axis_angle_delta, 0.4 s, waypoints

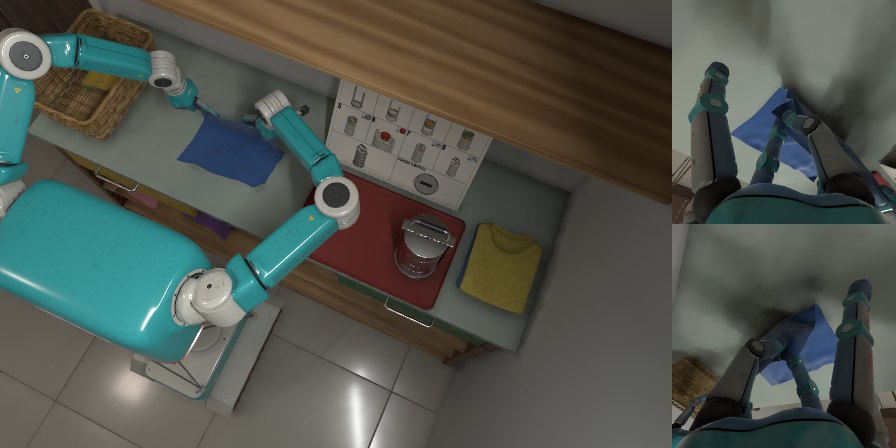R 539 -124 114, 19 25 -95, -98 1 -19, 0, tips 0 -4 123, 83 0 119, 0 3 123, -83 0 119. L 524 116 111, 18 0 -98, 98 0 18, 0, tips 0 7 125, 76 0 122, 0 -4 127, -76 0 122. Base. Camera -44 -583 1330, 31 14 -94, 40 -92 0

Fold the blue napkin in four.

right position: -2.6 -0.3 -0.8; rotation: -0.60 -0.78 -0.18 2.0; gripper: 0.1; thumb: 0.0 2.6 -2.1; index: 0.2 0.0 -0.1; middle: 0.0 -3.5 -3.5; ring: -0.2 0.0 -0.1
left position: -2.7 -0.1 -0.8; rotation: 0.18 -0.98 0.02 1.7; thumb: 0.0 -3.2 -2.6; index: 0.0 0.0 0.0; middle: 0.0 4.6 -4.1; ring: 0.0 0.0 0.0
